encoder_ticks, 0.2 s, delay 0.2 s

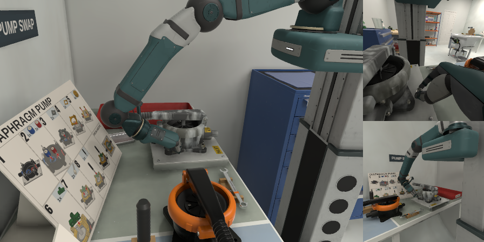R joints -14 95 49 89 -129, 449 63 63, -28 -55 -79, -91 41 4, 3, tips 15 34 125, 16 58 126, 7 44 66. Torso joints 863. Base. Camera 455 800 478, -3 -92 -39, -100 2 4
1886,3128,2610,3055,578,3,15,34,125,16,58,126,7,44,66,863,0,0,2048

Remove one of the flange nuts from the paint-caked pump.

1865,3154,2604,3035,580,0,16,40,123,16,52,124,7,44,67,863,0,0,2048
